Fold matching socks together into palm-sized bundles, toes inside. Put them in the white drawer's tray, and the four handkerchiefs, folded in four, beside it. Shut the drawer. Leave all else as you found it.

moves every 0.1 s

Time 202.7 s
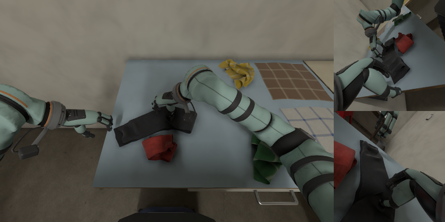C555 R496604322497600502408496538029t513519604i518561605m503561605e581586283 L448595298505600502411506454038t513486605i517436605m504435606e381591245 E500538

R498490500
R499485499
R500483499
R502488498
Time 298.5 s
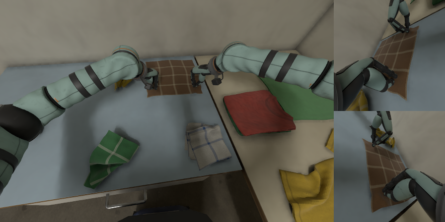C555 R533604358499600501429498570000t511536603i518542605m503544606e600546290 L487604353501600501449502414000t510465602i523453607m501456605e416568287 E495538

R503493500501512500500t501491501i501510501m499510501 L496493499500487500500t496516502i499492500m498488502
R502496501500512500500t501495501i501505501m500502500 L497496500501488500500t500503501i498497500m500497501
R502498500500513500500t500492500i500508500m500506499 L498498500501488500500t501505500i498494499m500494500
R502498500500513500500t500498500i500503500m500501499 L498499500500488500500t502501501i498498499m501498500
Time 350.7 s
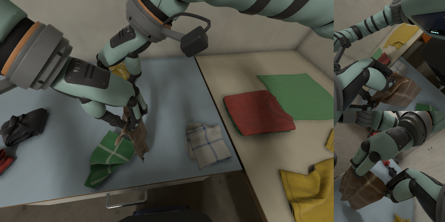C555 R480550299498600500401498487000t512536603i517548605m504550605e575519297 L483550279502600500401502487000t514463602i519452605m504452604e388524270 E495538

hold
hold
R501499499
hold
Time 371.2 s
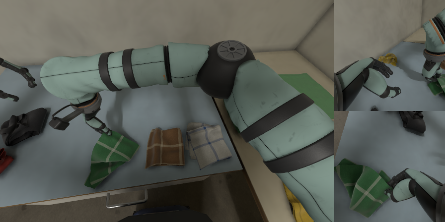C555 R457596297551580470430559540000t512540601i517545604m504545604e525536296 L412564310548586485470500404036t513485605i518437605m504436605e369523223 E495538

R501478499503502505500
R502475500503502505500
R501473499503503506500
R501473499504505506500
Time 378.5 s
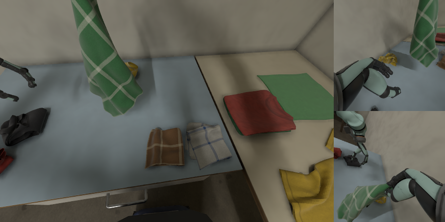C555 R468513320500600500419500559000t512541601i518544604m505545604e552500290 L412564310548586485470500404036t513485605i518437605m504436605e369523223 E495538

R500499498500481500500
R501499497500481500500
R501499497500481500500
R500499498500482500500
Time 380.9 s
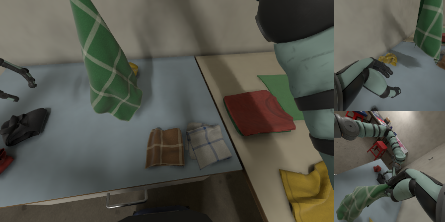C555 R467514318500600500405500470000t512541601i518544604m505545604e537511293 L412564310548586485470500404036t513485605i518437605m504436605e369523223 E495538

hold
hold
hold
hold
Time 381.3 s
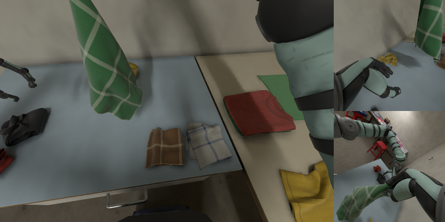C555 R467514318500600500405500470000t512541601i518544604m505545604e537511293 L412564310548586485470500404036t513485605i518437605m504436605e369523223 E495538

hold
hold
hold
hold
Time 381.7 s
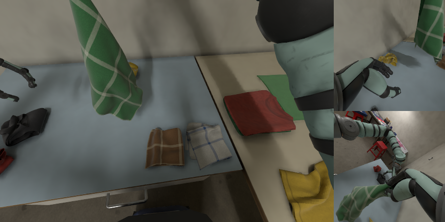C555 R467514318500600500405500470000t512541601i518544604m505545604e537511293 L412564310548586485470500404036t513485605i518437605m504436605e369523223 E495538

hold
hold
hold
hold
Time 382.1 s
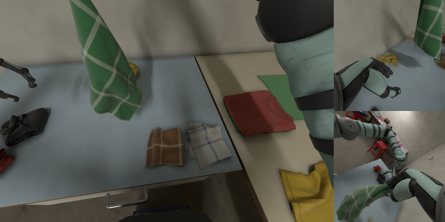C555 R467514318500600500405500470000t512541601i518544604m505545604e537511293 L412564310548586485470500404036t513485605i518437605m504436605e369523223 E495538

hold
hold
hold
hold
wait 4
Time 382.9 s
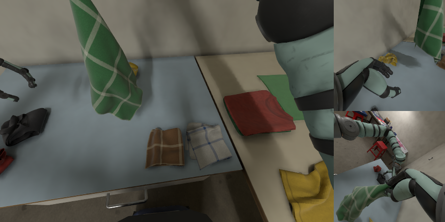C555 R467514318500600500405500470000t512541601i518544604m505545604e537511293 L412564310548586485470500404036t513485605i518437605m504436605e369523223 E495538

L503498502499501497500
L505498506498503493500
L509498511496504491500
L512498516495504490500e498522529
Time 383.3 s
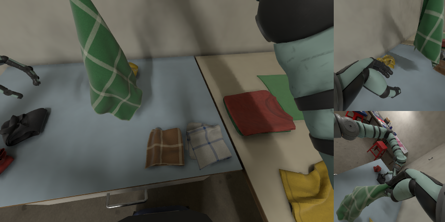C555 R467514318500600500405500470000t512541601i518544604m505545604e537511293 L414564313555581480467499406036t513485605i518437605m504436605e368526228 E495538

L515498520495504488500e498534534
L517498522495504487500e502540537
L518497524494504486500e506542539
L519498525494505486500e512542542
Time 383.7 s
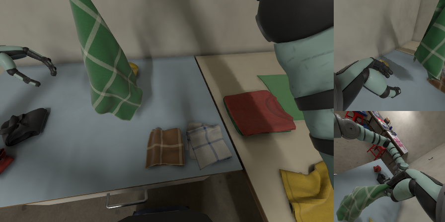C555 R467513318500600500405500470000t512541601i518544604m505545604e537510293 L421562322568567469460498408036t513485605i518437605m504436605e369541243 E495538

L519498524495505486500e517540541
L519497523495504487500e521537538
L517498520495504488500e524533535
L514498517496504489500e525527531
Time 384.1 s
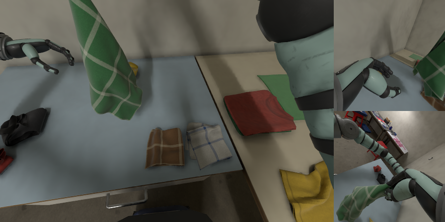C555 R467513318500600500405500470000t512541601i518544604m505545604e537510293 L429562333577549458453499412036t513485605i518437605m504436605e378557259 E495538

L511498512496503490500e522522524
L508499507497502492500e518518518
L504499502498501496500e511510510
L502498499
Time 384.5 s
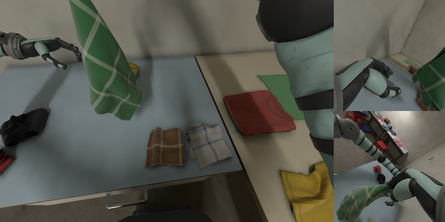C555 R467513318500600500405500470000t512541601i518544604m505545604e537510293 L432562337580537453450500414036t513485605i518437605m504436605e384564266 E495538

hold
hold
hold
hold
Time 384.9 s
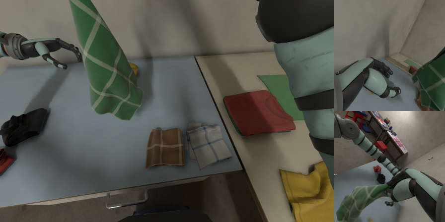C555 R467514318500600500405500470000t512541601i518544604m505545604e537511293 L432562337580537453450500414036t513485605i518437605m504436605e385565266 E495538

hold
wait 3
R502499498500498500500e495504499 L503498498501502501500t500499500m500501500
R502499497e493505500 L504497497502503501500i500501500m499500500e506502507
R502499495500498500500 L507495495502504502500m500501500e507504507
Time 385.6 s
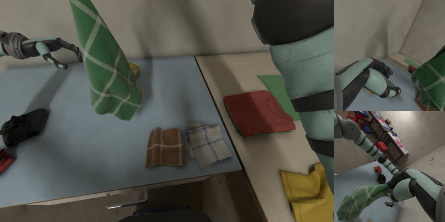C555 R467514318500600500405500468000t512541601i518544604m505545604e536512293 L433561336579539452448501415035t513484605i518437605m504437605e385565267 E495538

R502499494500497500500 L510494492502505503500e506503506
R503498493500496500500 L512493490503505503500m500501500e506503506
R503498491500496500500 L513493489503506503500t500499500i500501500m499500500e508505506
R503499490500496500500 L515492488503506504500m500501500e509505507
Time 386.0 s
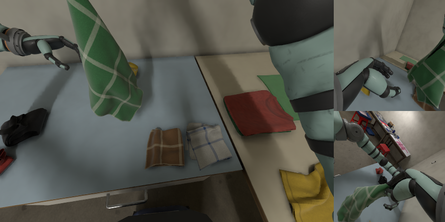C555 R467513315500600500407500464000t512541601i518544604m505545604e536512293 L437559333573544447441501419034t513484605i518438605m503437605e387567268 E495538

R503499490500496500500 L516491488503506504500m500500501e508505507
R503499490500496500500 L517490487504507504500m500501500e507502507
R503499490500496500500 L517490486504507503500
R503498490500495500500 L517490486503507503500
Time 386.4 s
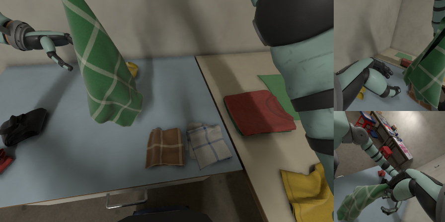C555 R468513311500600500409500458000t512541601i518544604m505545604e538513294 L444556327564551443433502426032t513483605i518438605m503438605e389567270 E495538

R503499489500495500500 L518490486503507504500t500499500
R502499489500496500500 L517490487503507504500
R502498490500496500500 L516491487503506503500i500501500
R502498491499496500500 L515491488503506503500
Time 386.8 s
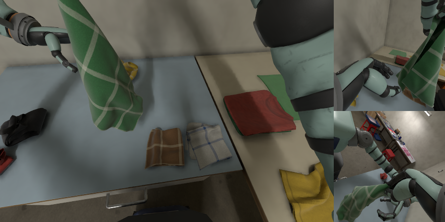C555 R468513307500600500412500452000t512541601i518544604m505545604e538513294 L450553321556557440426501433032t513483605i518439605m503438605e390565272 E495538

R502499492499496500500 L514492489503506503500t500499500
R503499493500496500500 L512494491503505503500m500501500
R503499494500497501500 L509494493503505503500
R502499495500498501500 L507495495502504502500
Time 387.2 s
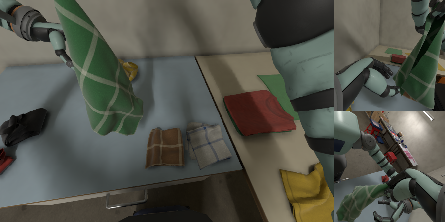C555 R469513305500600500415500447000t512541601i518544604m505545604e538514295 L455551318547563438420501439030t513482605i518439605m503439605e391563274 E495538

R502499497500498500500 L505497496501503502500
hold
hold
hold
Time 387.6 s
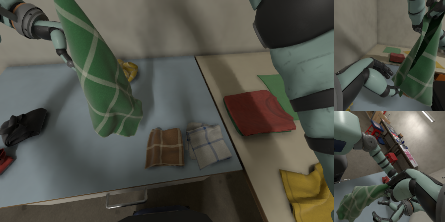C555 R469513304500600500416500446000t512541601i518544604m505545604e538514295 L456550317545564438419500442030t513482605i518439605m503439605e392562274 E495538

hold
hold
hold
hold
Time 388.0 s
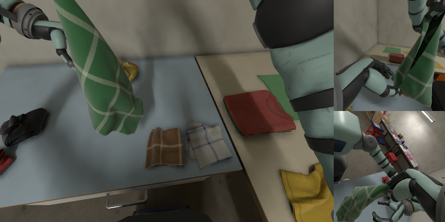C555 R469513304500600499416500446000t512541601i518544604m505545604e538514295 L456550317545564438419500442030t513482605i518439605m503439605e392562274 E495538

hold
hold
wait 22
L502498498
L504499496
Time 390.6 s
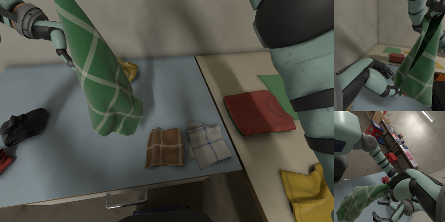C555 R469513304500600499416500446000t512541601i518544604m505545604e538514295 L456550317545564438419500442030t513482605i518439605m503439605e392562274 E495538

L505500494
L506500492
L507500491
L507501491
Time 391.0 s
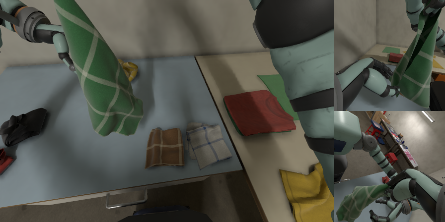C555 R469513304500600499416500446000t512541601i518544604m505545604e538514295 L458551314545564438419500442030t513482605i518439605m503439605e391563273 E495538

L507502491
L506502491
L505502492
L503503494
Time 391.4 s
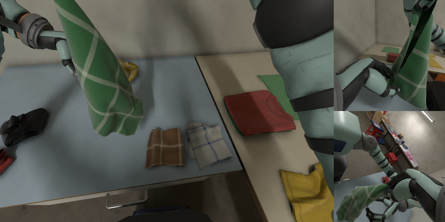C555 R469513304500600499416500446000t512541601i518544604m505545604e538514295 L460553310545564438419500442030t513482605i518439605m503439605e390565272 E495538

L502505495
L501507495
L501508495
L501508495
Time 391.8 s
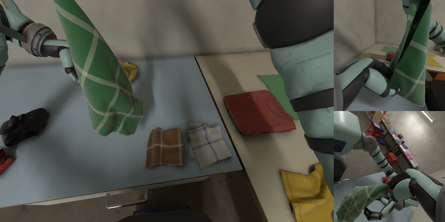C555 R469513304500600499416500446000t512541601i518544604m505545604e538514295 L460556309545564438419500442030t513482605i518439605m503439605e389568270 E495538

L501506496
L502503497
hold
L501499499
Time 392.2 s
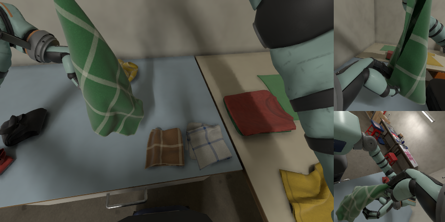C555 R469513304500600499416500446000t512541601i518544604m505545604e538514295 L460558308545564438419500442030t513482605i518439605m503439605e389570269 E495538

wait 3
Lt500498500i500501500
Lt500492498i500505499m500502499
Lt500498500i500502500m500501500
Lt500492498i500506499m500503499
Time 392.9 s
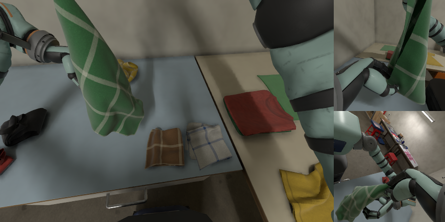C555 R469513304500600499416500446000t512541601i518544604m505545604e538514295 L460558308545564438419500442023t513478604i518442605m503440605e389570269 E495538

Lt502482495i500512497m500507499
Lt503471488i499519493m501511497
Lt503474488i499517493m501511497
Lt502483492i499512495m500508497
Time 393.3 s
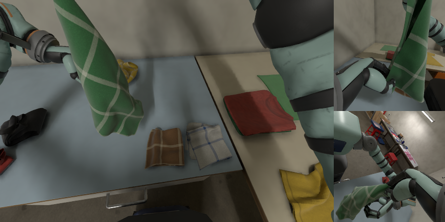C555 R469513304500600499416500446000t512541601i518544604m505545604e538514295 L460558308545564438419500442000t514464600i517452602m504450602e389570269 E495538

Lt502483492i500514495m500505499
Lt503482491m500504499
Lt503481490i500517493m500505499
Lt503480489i499518492m500506498
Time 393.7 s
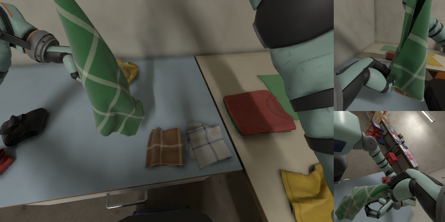C555 R469513304500600499416500446000t512541601i518544604m505545604e538514295 L460558308545564438419500442000t514463601i518451604m504453602e389570269 E495538

hold
Lt503479489i499519492m500506498
Li497518492
hold
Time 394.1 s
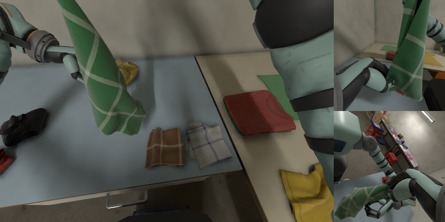C555 R469513304500600499416500446000t512541601i518544604m505545604e538514295 L460558308545564438419500442000t511461600i517452604m503453603e389570269 E495538

Lt505479489i499519491m501507497
hold
Lt505479488m501508497
Lt505479488i497518491
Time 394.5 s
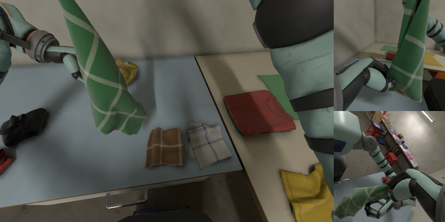C555 R469513304500600499416500446000t512541601i518544604m505545604e538514295 L460558308545564438419500442000t511461601i519455604m504453603e389570269 E495538

hold
Lm500509496
hold
Lt506478488
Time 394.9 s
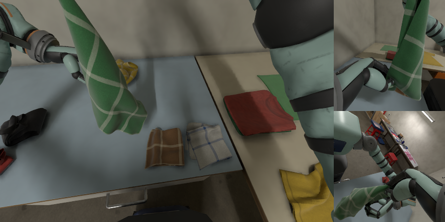C555 R469513304500600499416500446000t512541601i518544604m505545604e538514295 L460558308545564438419500442000t511461601i519455604m503453604e389570269 E495538

hold
Li498518491
L501499499
Lt506478487i498519490m501510496
R502499499501504500500 L500498499501498501500
